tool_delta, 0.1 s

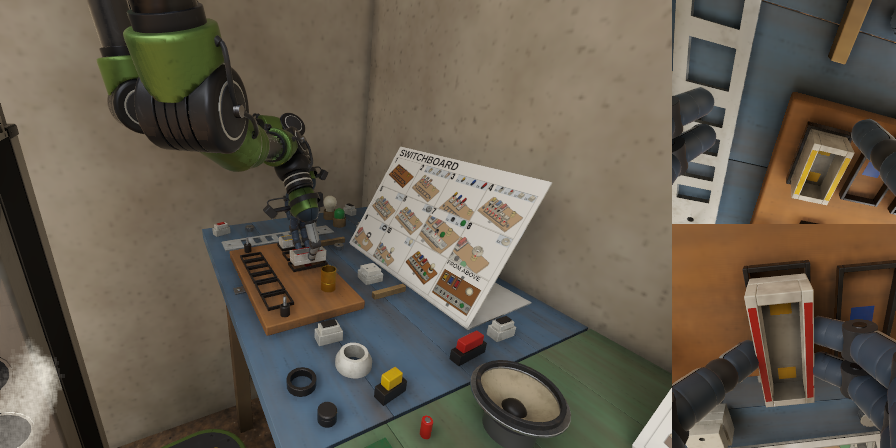R -54 348 719, 8 99 8, -46 -3 89, 26, tips 0 -21 144, 12 22 146, -12 22 146. L -82 332 881, 0 100 0, 61 0 -80, 80, tips 0 49 145, 12 -48 147, -12 -48 146. Base. Camera 1226, 1 36 93, 100 -3 0

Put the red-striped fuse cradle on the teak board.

R501500505500500500485t500527488i500475490m500475490 L500500500500500500501t500500500i500500500m500500500 B500500500
